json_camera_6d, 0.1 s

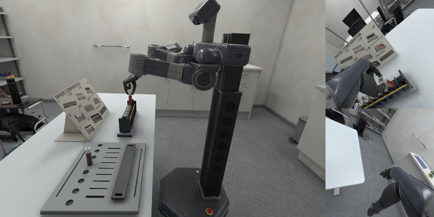R 20 -360 1612, -4 92 38, -78 -27 57, 96, tips 15 -12 123, 21 106 124, 4 106 125, -13 107 122, -28 104 102. L -225 -107 1165, -3 92 39, 100 2 4, 9, tips 15 -29 124, 16 -61 125, 7 -45 64, -10 -42 56, -22 -41 51. Base. Camera 550, 4 -92 -38
{"right": {"position": [0.020, -0.360, 1.612], "rotation": [-0.627, 0.276, -0.729, -0.778, -0.268, 0.568], "gripper": 0.096, "thumb": [0.015, -0.012, 0.123], "index": [0.021, 0.106, 0.124], "middle": [0.004, 0.106, 0.125], "ring": [-0.013, 0.107, 0.122], "little": [-0.028, 0.104, 0.102]}, "left": {"position": [-0.225, -0.107, 1.165], "rotation": [-0.028, -0.389, 0.921, 0.999, 0.017, 0.037], "gripper": 0.009, "thumb": [0.015, -0.029, 0.124], "index": [0.016, -0.061, 0.125], "middle": [0.007, -0.045, 0.064], "ring": [-0.010, -0.042, 0.056], "little": [-0.022, -0.041, 0.051]}, "base": [0.000, 0.000, 0.000]}

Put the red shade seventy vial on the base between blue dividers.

{"right": {"position": [0.020, -0.360, 1.612], "rotation": [-0.627, 0.276, -0.729, -0.778, -0.268, 0.568], "gripper": 0.096, "thumb": [0.015, -0.012, 0.123], "index": [0.021, 0.106, 0.124], "middle": [0.004, 0.106, 0.125], "ring": [-0.013, 0.107, 0.122], "little": [-0.028, 0.104, 0.102]}, "left": {"position": [-0.225, -0.104, 1.167], "rotation": [-0.026, -0.392, 0.920, 0.999, 0.018, 0.036], "gripper": 0.000, "thumb": [0.016, -0.039, 0.122], "index": [0.017, -0.052, 0.122], "middle": [0.007, -0.045, 0.064], "ring": [-0.010, -0.041, 0.056], "little": [-0.021, -0.041, 0.051]}, "base": [0.000, 0.000, 0.000]}
